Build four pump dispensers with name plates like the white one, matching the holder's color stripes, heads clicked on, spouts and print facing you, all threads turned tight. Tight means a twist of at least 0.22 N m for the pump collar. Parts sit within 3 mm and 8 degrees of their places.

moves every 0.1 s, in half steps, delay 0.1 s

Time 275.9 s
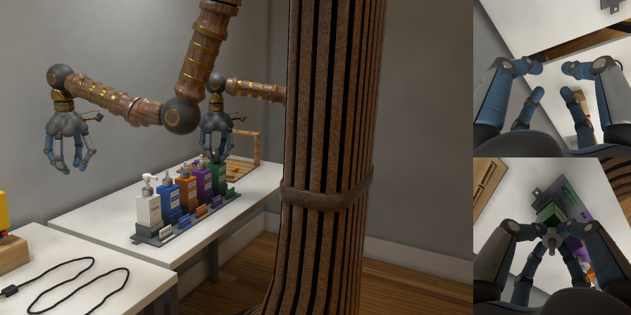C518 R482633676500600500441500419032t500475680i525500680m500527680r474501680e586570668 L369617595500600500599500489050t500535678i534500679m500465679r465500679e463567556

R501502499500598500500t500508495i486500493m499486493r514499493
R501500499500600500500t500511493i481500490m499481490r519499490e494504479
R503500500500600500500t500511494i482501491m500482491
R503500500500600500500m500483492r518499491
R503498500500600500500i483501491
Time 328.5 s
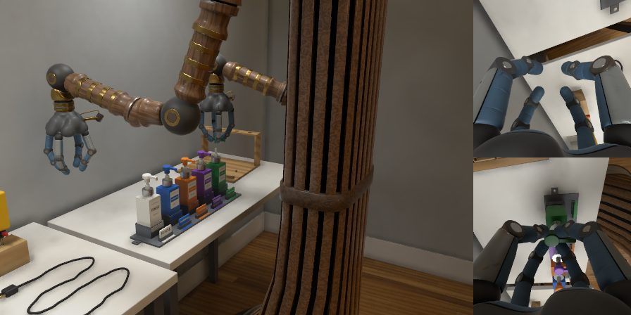C518 R481616678500600501522501402022t500479678i520500678m500521679r479500679e580571655 L369617595500600500599500489050t500535678i534500679m500465679r465500679e463567556

R501500480
R502500496
hold
Ri480499488m499478487
hold
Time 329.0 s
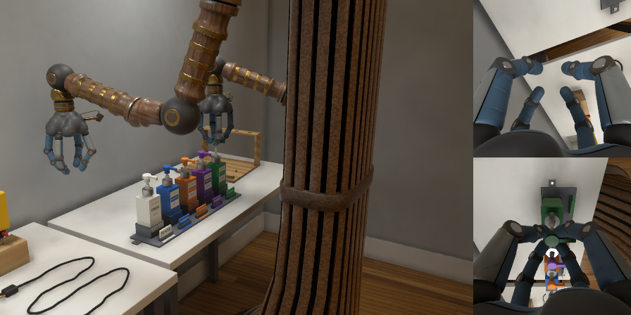C518 R481616675500600500525500403022t500479679i520500678m500521678r479500679e580571655 L369617595500600500599500489050t500535678i534500679m500465679r465500679e463567556

hold
R503498500
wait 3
R503506500501498501500
R504512502
R504514502
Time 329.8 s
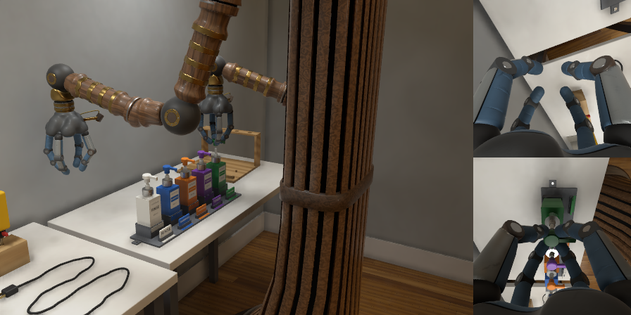C518 R481618676500600500525500403022t500479679i520500678m500521678r479500679e581571655 L369617595500600500599500489050t500535678i534500679m500465679r465500679e463567556

R503512500
R503512500
R503510500
R503506500
hold
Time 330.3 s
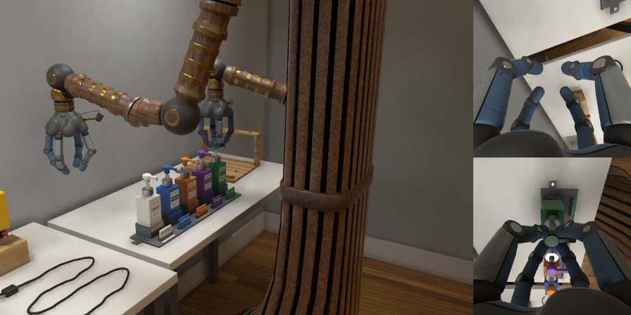C518 R482621676500600500525500403022t500479679i520500678m500521678r479500679e582571655 L369617595500600501599500489050t500535678i534500679m500465679r465500679e463567556

hold
R503508500
R503514500
R503518500
R503522500
R503526500
